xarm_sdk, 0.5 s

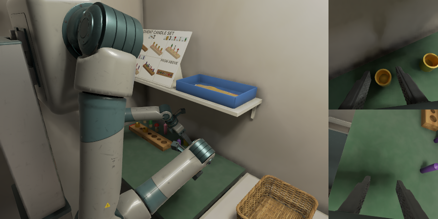R 336 -214 97, 18 47 -87, 98 1 21, 59. L 658 36 34, 54 -17 -82, -30 -95 0, 58. Base. Camera -149 -649 705, 61 68 -41, 74 -67 0
right.set_servo_cartesian([336.0, -213.5, 96.6, 166.7, -27.2, 96.5])
right.set_gripper_position(391)
left.set_servo_cartesian([658.4, 35.7, 33.9, -180.0, -34.6, -17.4])
left.set_gripper_position(385)
base.move(0.0, 0.0, 0.0)

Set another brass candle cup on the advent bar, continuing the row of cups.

right.set_servo_cartesian([336.1, -213.4, 96.6, 166.7, -27.2, 96.5])
left.set_servo_cartesian([658.5, 35.7, 33.5, -180.1, -34.7, -17.3])
left.set_gripper_position(0)
base.move(-0.1, 0.0, 0.0)
